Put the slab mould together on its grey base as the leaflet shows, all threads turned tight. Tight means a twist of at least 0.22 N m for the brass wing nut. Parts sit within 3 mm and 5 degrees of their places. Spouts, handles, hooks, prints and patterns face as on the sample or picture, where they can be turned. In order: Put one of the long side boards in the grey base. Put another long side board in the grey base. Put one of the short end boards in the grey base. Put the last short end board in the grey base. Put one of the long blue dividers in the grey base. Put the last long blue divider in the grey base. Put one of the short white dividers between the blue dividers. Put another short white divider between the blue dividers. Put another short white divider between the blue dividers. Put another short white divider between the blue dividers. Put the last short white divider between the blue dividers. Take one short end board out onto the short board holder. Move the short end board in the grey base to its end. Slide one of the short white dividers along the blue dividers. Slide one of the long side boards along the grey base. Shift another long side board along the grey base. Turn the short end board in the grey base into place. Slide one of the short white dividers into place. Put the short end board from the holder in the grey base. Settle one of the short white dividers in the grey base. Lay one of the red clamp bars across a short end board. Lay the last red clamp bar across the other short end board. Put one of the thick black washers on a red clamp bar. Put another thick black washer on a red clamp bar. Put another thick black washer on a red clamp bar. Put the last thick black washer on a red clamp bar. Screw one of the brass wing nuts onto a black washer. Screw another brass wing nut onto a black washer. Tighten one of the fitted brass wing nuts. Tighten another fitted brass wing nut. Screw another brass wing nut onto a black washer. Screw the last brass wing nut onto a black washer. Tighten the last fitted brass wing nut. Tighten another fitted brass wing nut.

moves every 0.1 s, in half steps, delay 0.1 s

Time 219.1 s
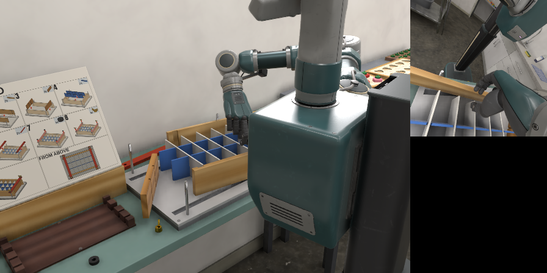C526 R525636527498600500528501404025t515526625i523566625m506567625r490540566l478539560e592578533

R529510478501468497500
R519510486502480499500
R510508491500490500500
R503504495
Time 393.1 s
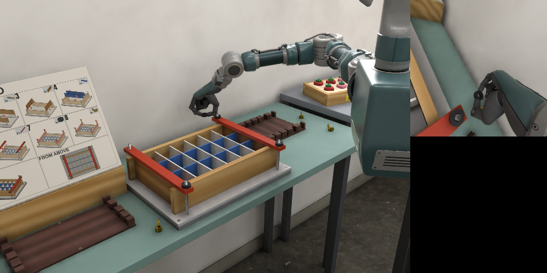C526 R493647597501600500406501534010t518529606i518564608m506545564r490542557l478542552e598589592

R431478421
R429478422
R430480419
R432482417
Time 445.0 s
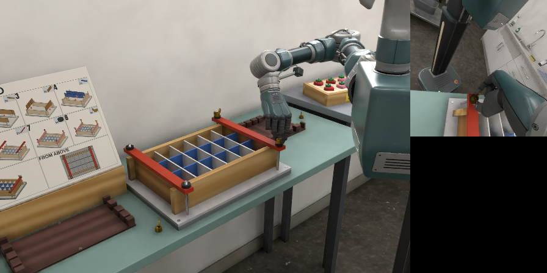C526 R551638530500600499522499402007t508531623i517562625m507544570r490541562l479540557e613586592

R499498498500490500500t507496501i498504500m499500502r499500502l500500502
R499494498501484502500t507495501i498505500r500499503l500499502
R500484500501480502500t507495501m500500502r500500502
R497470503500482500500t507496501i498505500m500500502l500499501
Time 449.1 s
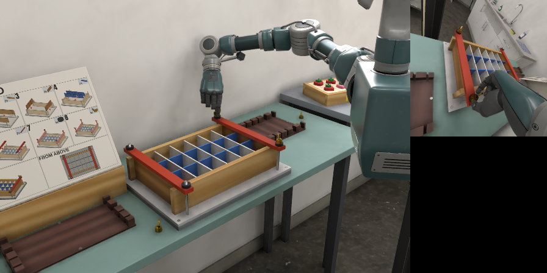C526 R506638586499600500494500400006t515532623i516562624m506544573r490540565l478539559e580577589

R503498497500560500500t502519493i502483494m500500497r500500497l501500497
R501498497501560502500t504523492i503479492m500500497
R501498497501560502500t505517494i502485494m500500497r500500497
R500498500501560502500t505511497i502490497m500500497r500500497l501501498
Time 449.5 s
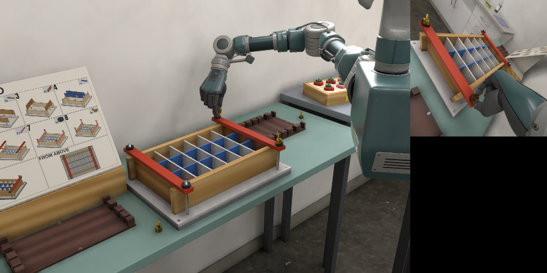C526 R507638586499600501452500412002t511535622i516560624m506543570r490540562l479539556e592580592

R500498500500562500500t505507499i501493499m500500497l500501498
R500498500500558500500t505504500i500496500m500500497r500500497l500500498
R500500500501544502500t506503500i499498500m500500497l500500498
R500500500501530502500m500501498r500501498l500501498
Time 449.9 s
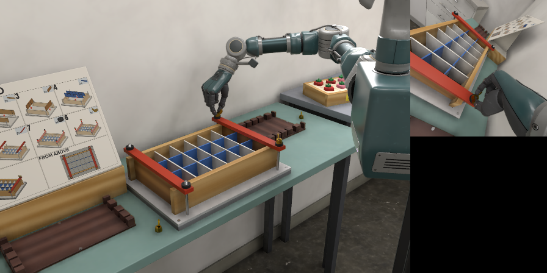C526 R507637586499600500420500440003t510534623i517559625m506544566r490540559l479540554e604583592

R503500501500522500500t505503500i499499500m500501500r500502500l500501500
R503500501500520500500t505502500i499500500m500500502r500501501l500500501
R501500502500522500500i499500500m500500503r500500503l500499503
R501500502502522499500i499501500m500499504r500499503
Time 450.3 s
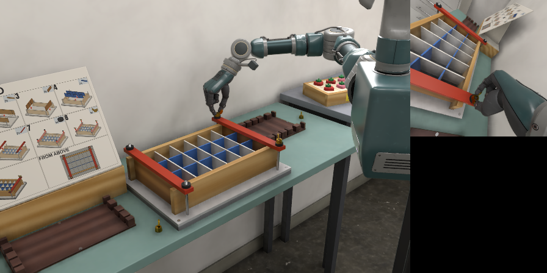C526 R506637586499600500411499454004t509533623i517559625m506544566r490542559l478541554e608584592

R501500502502522499500t506497500i498504500r500499503l501499503
R501500502500522500500m500500503
R503500501500520500500t507497501r500500502
R503500503502520499500i498504501m500500502l500500501
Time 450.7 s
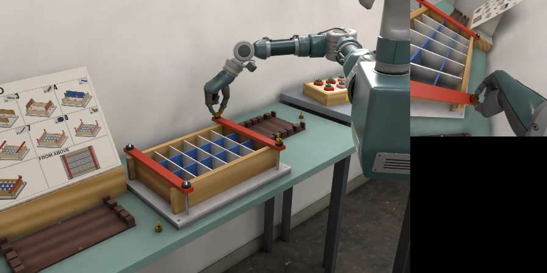C526 R506638586499600499405499468005t508532623i517560624m506544570r491540562l479539557e610585592

R503500503502522499500
R503500503502522499500r499500501l500500501
R503500503502522499500m500500501
R503500503502522499500i498504501r500500501
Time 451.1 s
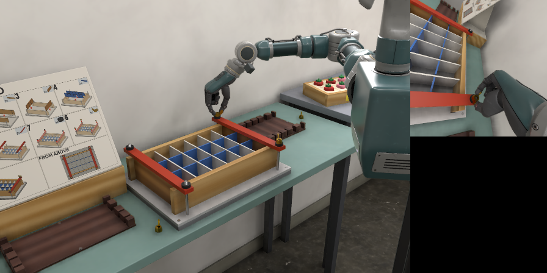C526 R506638586499600500402499482005t507532623i517560624m506543572r490541564l479539558e612586592

R503500503502522499500
R503500503502524499500
R503500503502524499500
R501498497500498500500
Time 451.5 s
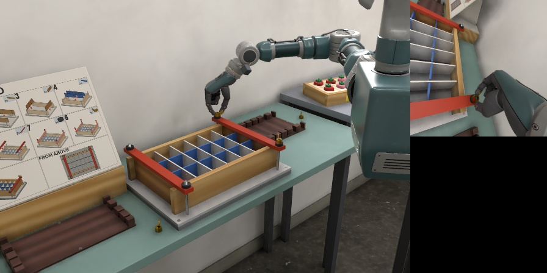C526 R506638585499600500400499497005t506532623i517560624m506543573r490541564l479539558e613587592

hold
hold
hold
hold
R504498499502496499500
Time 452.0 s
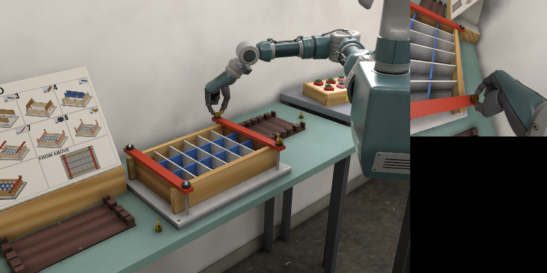C526 R506637586499600499400499494005t507532623i517560624m506543573r490541564l479539558e613587592

R504498499502490499500t508497501i498505501l500500501
R502494499500486500500t508495501i498506501m500500501r500500501
R501486497500482500500t507494501i498507501m500500502l500500501
R504474499501480502500i499507501r500500501
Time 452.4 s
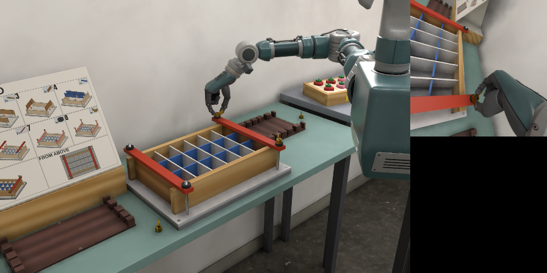C526 R507637586499600499401499486008t509530623i516562625m506543573r490541565l479539559e612586592

R509464501501482502500t506497501i499505500
R522464510t505499501i499503500
R536472520t501500500i499501500
R552486532
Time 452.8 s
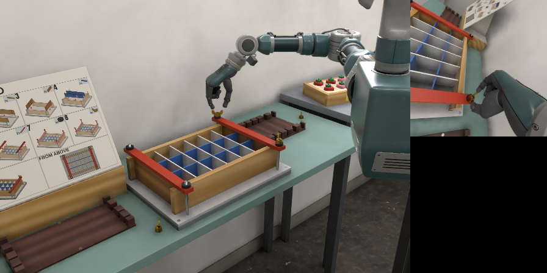C526 R508631587499600500403499475017t516525625i515569625m506543575r490541566l479539559e614586592

R566498542i500499500
R577510551500502500500
R582518554500504500500e563538480
R586524553501506497500
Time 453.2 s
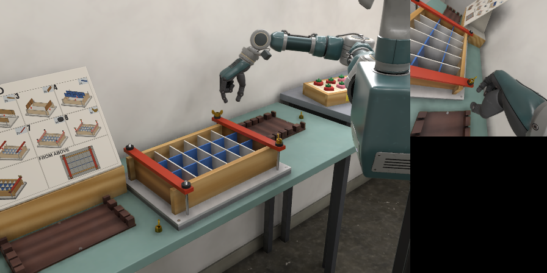C526 R522630596498600500403498475016t516525624i515569626m506543575r490541566l479539559e625592590

R584526553501506497500
R583530551500506500500
R585532549500508500500
R585536549502510499500e545532471
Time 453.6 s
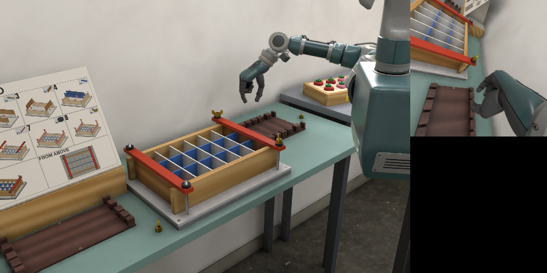C526 R540636609499600500402499480016t516525624i515569626m506543575r490541566l479539559e638599584

R583536549502510499500
R582536547499514498500
R582534547499518498500
R583532549502520499500
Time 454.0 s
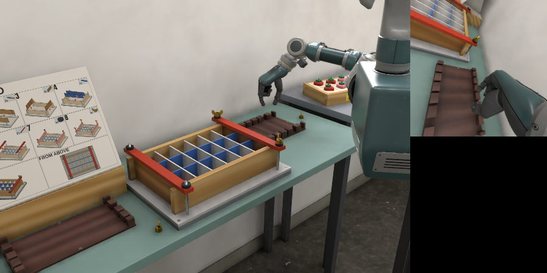C526 R558645620499600500401499488016t516525624i515569626m506543575r490541566l479539559e648605578

R583528551502524499500e528518475
R584526553500528500500e524518476
R582524554500528500500e519516479
R574526548501526497500
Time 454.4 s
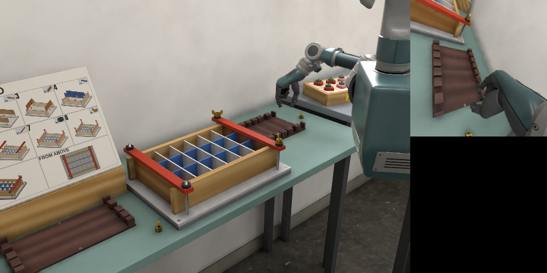C526 R577651632499600500400499506016t516525624i515569626m506543575r490541566l479539559e655608571

R563526541501524497500
R549524531501520497500
R534520521502514499500
R516514512
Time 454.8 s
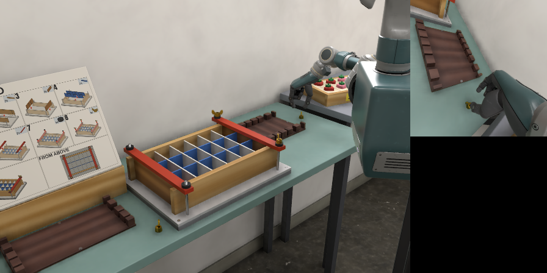C526 R591657641500600500403500524016t516525624i515569626m506543575r490541566l479539559e658610568

R506508505500502500500
hold
hold
hold
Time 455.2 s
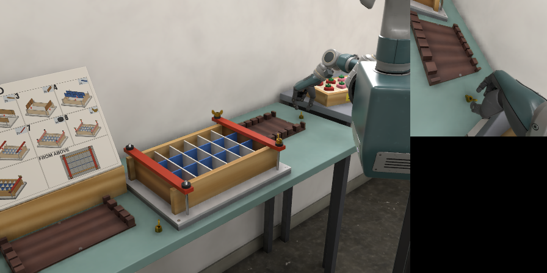C526 R594659643500600500404499527016t516525624i515569626m506543575r490541566l479539559e658611568

hold
hold
R495500497
hold
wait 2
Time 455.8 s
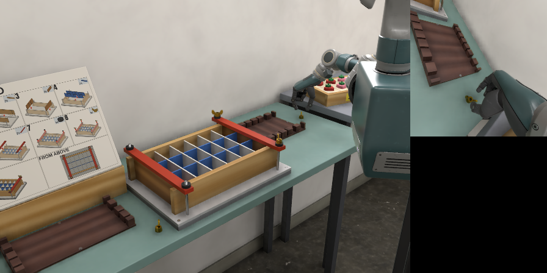C526 R593659643500600500404500527016t516525624i515569626m506543575r490541566l479539559e658611568

R499500498500496500500
R497504499500490500500
R497510499500486500500
R497516499500486500500
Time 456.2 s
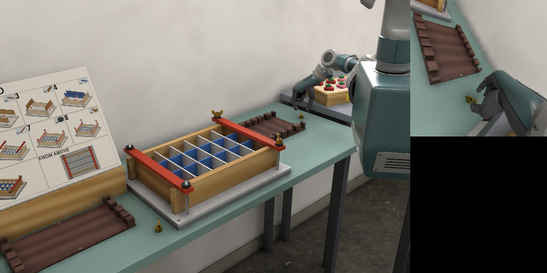C526 R593660643500600500403499522016t516525624i515569626m506543575r490541566l479539559e658611569

R499522498500490500500
R499526498
R499524498
R499518498
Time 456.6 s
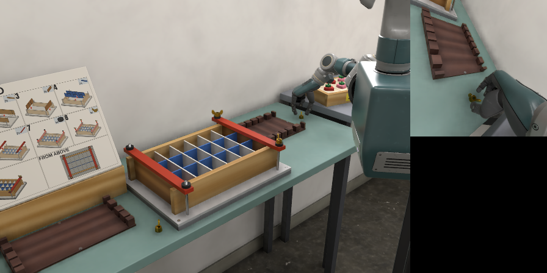C526 R593665643500600500401499516016t516525624i515569626m506543575r490541566l479539559e656612570

R499512496
R499506498
hold
hold
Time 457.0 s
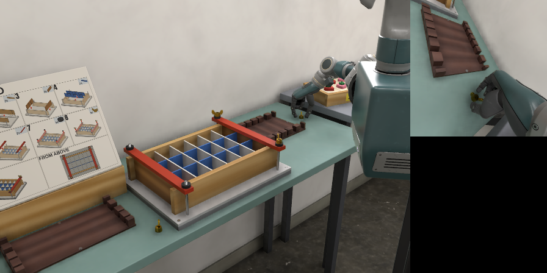C526 R593668643499600500401499516016t516525624i515569626m506543575r490541566l479539559e655613570

Rt499502500i500496500
Rt499505500i500494500
hold
Rt500505500i501493500
Rt500504500i501493500
Rt500504500i501493500
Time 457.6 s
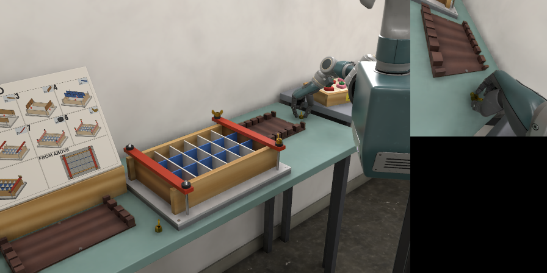C526 R593668643499600500401499516009t515530624i515563626m506543575r490541566l479539559e655613570

Rt500504500i500496499
Rt501504499i501494498m500500499
Rt501508497i502490496m500500497r500500498l500500498
Rt501506498i501492498r500500497l501500497
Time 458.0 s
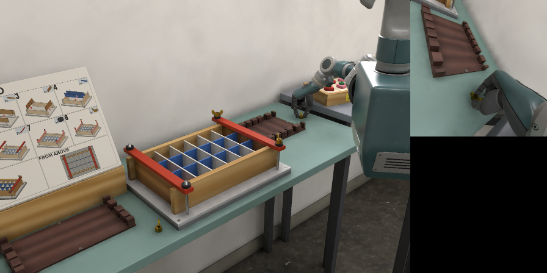C526 R593668643499600500401499516005t515532625i515560626m506543574r490541566l479539559e655613570

Rt500504499i500495499m500500497
Ri500496499m500500497r500500497l501501498
Rm500500497l500501498
Rr500501498
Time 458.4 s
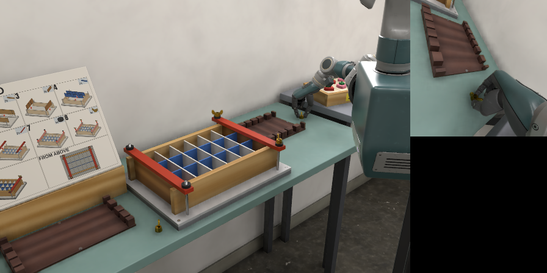C526 R593668643499600500401499516005t515531625i516558626m507544570r490541562l479540556e655613570

hold
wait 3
R497496497
R496492495
R489486491500502500500
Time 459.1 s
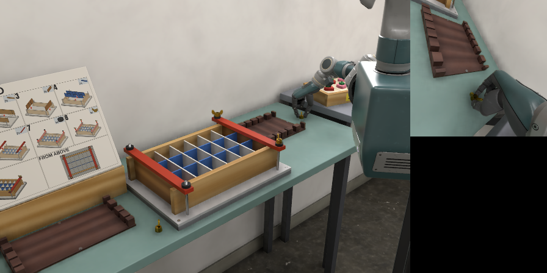C526 R593667643500600500401499516005t515531625i516558626m507544569r490541561l479540555e655613570

R480478483500504500500
R466468471500508500500
R451462459500512500500
R438458448500514500500e511488494
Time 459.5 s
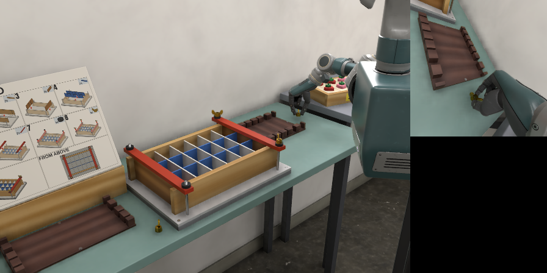C526 R588662639500600500402500521005t515531625i516558626m507544569r490541561l479540555e657611569

R429458443500516500500e508488498
R424456440500518500500e503484503
R422456439501518502500t501507498m500500499e493480513
R421456437501518502500i501495498m500500498r499500499l500500499e488480516
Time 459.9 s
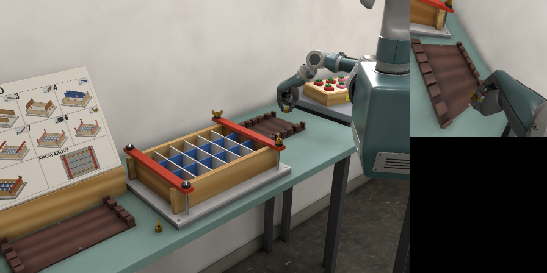C526 R572653627500600501406499533005t515531625i516558626m507544569r490541561l479540555e659608568

R424456438500518500500t501508498i501494498r499500498e480482523
R424456438500518500500t501508498i501492498m500500497r500501498l500501498e473484527
R422458439499518503500t501509498r500501498e464484532
R421458437499518503500i501491497m500500497r500501498l500501498e455480537
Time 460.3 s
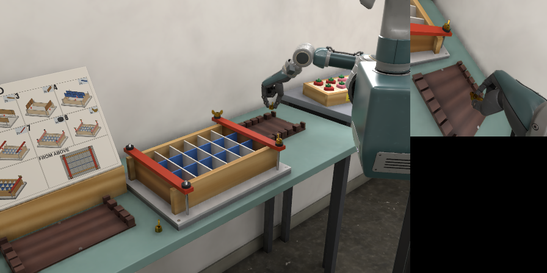C526 R556643613499600501411499545004t515533624i516559626m507544566r490542559l478541553e656604572

R423460436500518500500m500501498r500501498e446476542
R423462436500518500500m500501498e434478544
R421468435500516500500
R418474434500514500500
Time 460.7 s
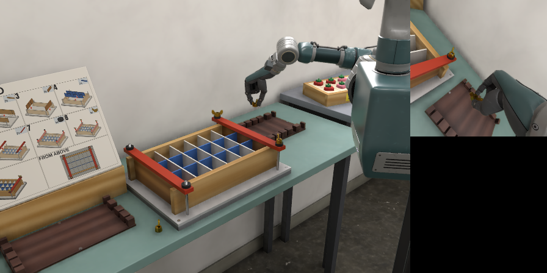C526 R539635600499600501417498556004t515532624i516558626m507545563r490543557l478542552e644599581

R420480433500512500500
R420482433498512501500
R420482431498512501500
R420480431500512500500t501507498i501494499
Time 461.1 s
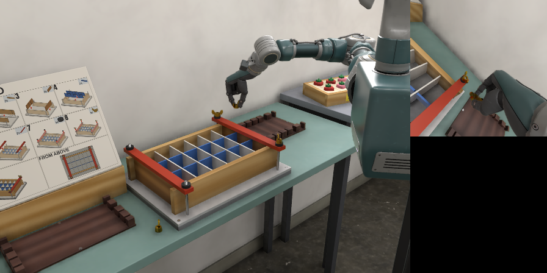C526 R521631585499600501423499564004t515532624i516558626m507545563r490543557l478542552e624590590

R420480433500510500500t501505498i501496499m500500502r500499501l501499501
R419484435501510502500m500499503r500499502l501499502
R419486435501512502500m500499504r500499503e386458490
R419490435500510500500t500505499l500500502e384454478
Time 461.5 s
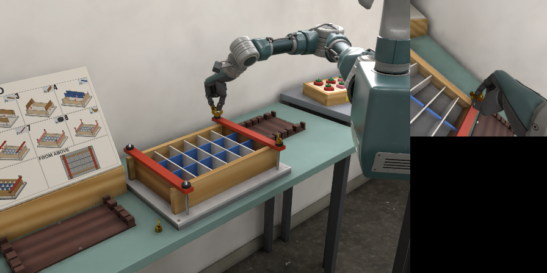C526 R503627571499600501429498570004t515533624i516559626m507544565r490542558l479541553e598581592

R416492439500508500500e388466470
R414500441500508500500e392482465
R413506444500508500500e396484457
R412508446500508500500
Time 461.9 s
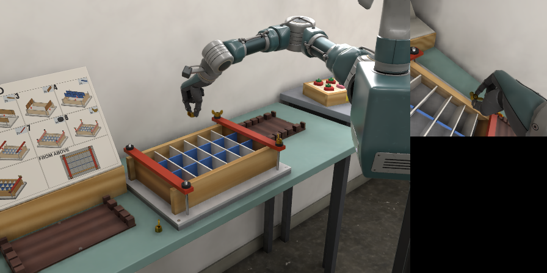C526 R484627558500600501434499575004t515532624i516559626m507544567r490542560l478541554e573574586

R412510446500506500500
R412510446499506503500
R412512446499506503500
R412510446500506500500t501507498i501493498e416506426
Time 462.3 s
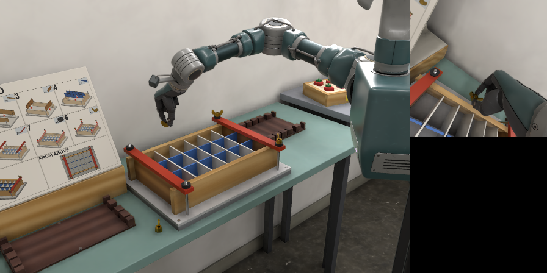C526 R464629547500600500438500578004t515532624i516559626m507544567r490542560l478541554e552573574

R412510446500506500500i501492498m500500499r500500499l500500499e420506418
R420512452501506502500t501508498i501491497m500501498r500501498e431512421
R433514460501506502500t501509498i501490497m500500497l500501498
R451512469i501491497m500500497r499501498l500501498
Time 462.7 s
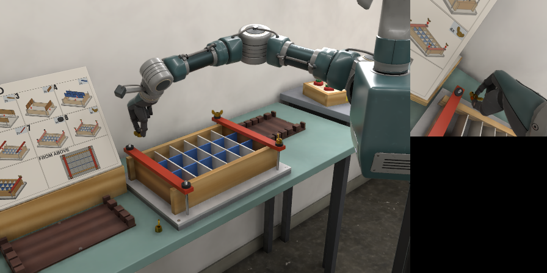C526 R445632536501600500441501581004t515533624i516558626m507544566r490542559l478541553e535574557

R466510479501502502500m500500498r499501498
R484508488t501508498i501493498
R496506495t501505499i501495499m500500501
R501502497i501496499m500500502r500499502l501499501
